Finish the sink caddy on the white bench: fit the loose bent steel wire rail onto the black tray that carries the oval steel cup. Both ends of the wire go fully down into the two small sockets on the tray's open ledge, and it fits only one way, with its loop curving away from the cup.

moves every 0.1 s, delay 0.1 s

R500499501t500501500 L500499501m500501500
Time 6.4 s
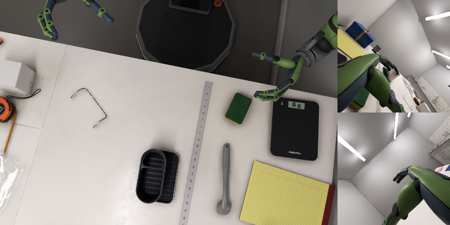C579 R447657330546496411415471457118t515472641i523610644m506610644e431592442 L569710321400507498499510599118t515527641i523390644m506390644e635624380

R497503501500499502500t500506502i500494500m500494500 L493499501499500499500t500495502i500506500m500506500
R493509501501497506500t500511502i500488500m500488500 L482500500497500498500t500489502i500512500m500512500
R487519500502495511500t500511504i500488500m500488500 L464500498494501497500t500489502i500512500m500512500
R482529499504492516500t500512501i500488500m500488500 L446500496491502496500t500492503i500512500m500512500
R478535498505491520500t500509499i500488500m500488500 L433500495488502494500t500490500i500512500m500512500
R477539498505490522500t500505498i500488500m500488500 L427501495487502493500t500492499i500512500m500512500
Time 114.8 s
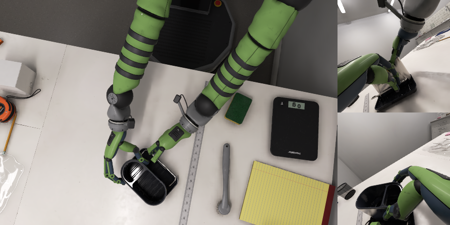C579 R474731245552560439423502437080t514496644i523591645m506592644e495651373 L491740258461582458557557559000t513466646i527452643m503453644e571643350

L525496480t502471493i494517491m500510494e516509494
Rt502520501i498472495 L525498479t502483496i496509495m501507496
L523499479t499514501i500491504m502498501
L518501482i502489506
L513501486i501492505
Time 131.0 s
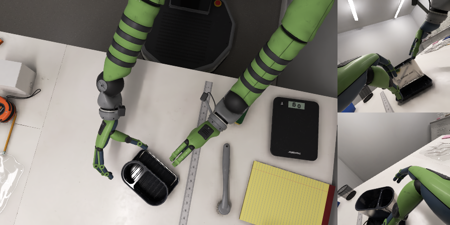C579 R466720255552560439423503436118t515472641i523611643m506611643e494638378 L513728261456576452552565556050t515492646i523427644m507427643e588633355

R480468524 L517484520
R483471522e490473514 L513487516
R486477518 L508492510
R489482514
hold
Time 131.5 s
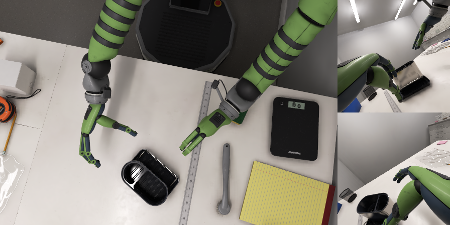C579 R460710263552560439423503436118t515472641i523611643m506611643e490627384 L519724266456576453552565556050t515492646i523427644m507427643e592627359

R496493505
hold
hold
hold
hold
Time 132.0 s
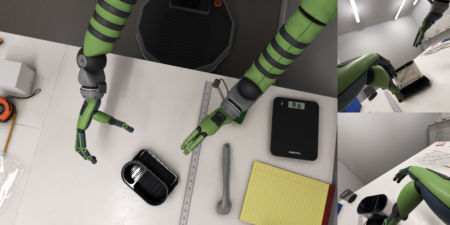C579 R459708264552560440423503436118t515472641i523611643m506611643e489626385 L519724266456576453552564556050t515492646i523427644m507427643e593627359

hold
hold
hold
hold
hold
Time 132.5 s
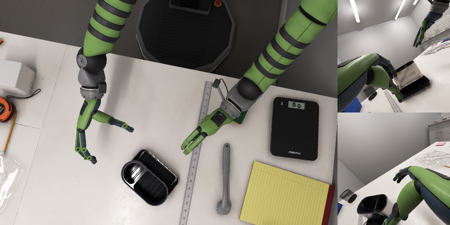C579 R459708264552560440423503436118t515472641i523611643m506611643e489626385 L519724266456576453552564556050t515492646i523427644m507427643e592627359

hold
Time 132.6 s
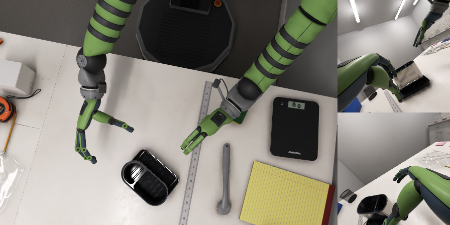C579 R459708264552560440423503436118t515472641i523611643m506611643e489626385 L519724266456576453552564556050t515492646i523427644m507427643e592627359

hold
hold
hold
hold
hold
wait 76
done
